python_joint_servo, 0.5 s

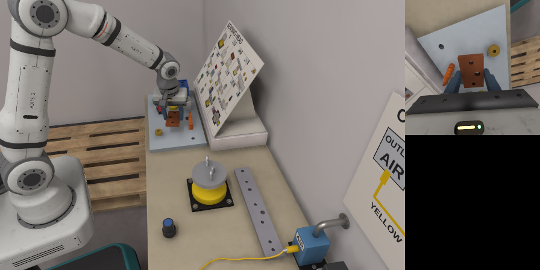R joints -15 18 114 11 41 -56, 525 151 63, 9 16 -98, -88 47 0, 49. Torso joints 433. Camera 267 -688 673, 32 71 -63, 91 -42 -2
arm.servo_j([-0.254, 0.322, 1.991, 0.199, 0.714, -0.975])
arm.gripper.move(0.049)
torso.move(0.433)

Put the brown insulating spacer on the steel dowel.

arm.servo_j([-0.161, 0.167, 1.983, 0.042, 0.819, -0.184])
arm.gripper.move(0.040)
